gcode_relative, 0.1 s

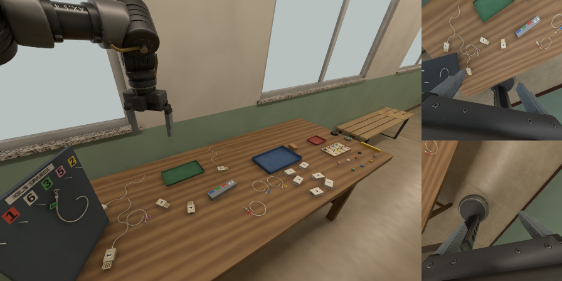R 315 -418 516, 0 0 -100, 0 -100 0, 110. L 555 306 469, 0 0 -100, 0 -100 0, 110. Base. Camera 139 20 717, 83 20 -52, 23 -97 0

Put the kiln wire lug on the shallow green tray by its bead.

M100 (base) 26.3 0.0 0.0
